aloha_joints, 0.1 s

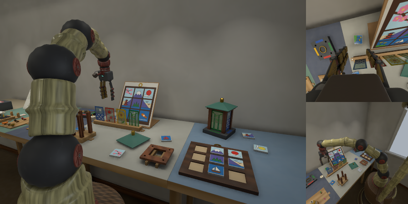R joints -21 21 30 51 0 69 38, 722 271 990, 14 5 -99, -28 -96 -9, 66. Torso joints 65. Base. Camera -219 -323 1210, 93 27 -24, 27 -96 -2
[-0.374, 0.371, 0.520, 0.887, -0.007, 1.205, 0.662, 0.50, 0.065, 0.000, 0.000, 0.000]

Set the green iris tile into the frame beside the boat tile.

[-0.369, 0.561, 0.447, 0.758, -0.002, 1.304, 0.664, 0.50, 0.065, 0.000, 0.000, 0.000]
